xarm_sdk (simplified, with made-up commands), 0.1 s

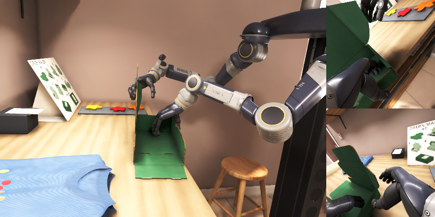R 552 -290 151, 6 79 -60, 100 -3 6, 64, tips 14 7 124, 21 86 125, 4 87 125, -12 87 121, -28 89 109. L 478 -162 20, -10 -8 -99, -89 46 5, 61, tips 15 -7 125, 21 -86 125, 3 -80 125, -12 -87 122, -28 -89 109. Base. Camera 797 677 331, -32 -92 -23, -95 31 7
right.set_servo_cartesian([552.1, -290.5, 151.0, 174.0, -52.6, 93.3])
right.set_gripper_position(569)
right.move_thumb(14.5, 7.4, 124.4)
right.move_index(21.2, 86.4, 125.3)
right.move_middle(3.7, 86.9, 125.3)
right.move_ring(-12.0, 86.6, 121.3)
right.move_little(-27.6, 88.9, 109.3)
left.set_servo_cartesian([478.5, -162.3, 19.8, 177.1, -6.5, -117.0])
left.set_gripper_position(536)
left.move_thumb(15.4, -7.4, 124.7)
left.move_index(21.2, -86.3, 125.1)
left.move_middle(2.7, -79.7, 124.6)
left.move_ring(-12.4, -87.3, 121.7)
left.move_little(-27.8, -89.1, 109.3)
base.move(0.0, 0.0, 0.0)

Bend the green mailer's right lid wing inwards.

right.set_servo_cartesian([522.3, -280.2, 154.5, 173.8, -49.3, 99.0])
right.set_gripper_position(566)
right.move_thumb(15.2, 7.2, 124.5)
right.move_index(21.4, 86.1, 125.3)
right.move_middle(3.8, 86.2, 125.3)
right.move_ring(-12.0, 86.4, 121.3)
right.move_little(-27.7, 89.1, 109.5)
left.set_servo_cartesian([474.2, -159.5, 7.4, 174.9, -6.8, -116.4])
left.set_gripper_position(541)
left.move_thumb(14.3, -6.4, 124.7)
left.move_index(21.4, -86.4, 125.2)
left.move_middle(2.7, -79.7, 126.7)
left.move_little(-27.7, -89.1, 109.3)
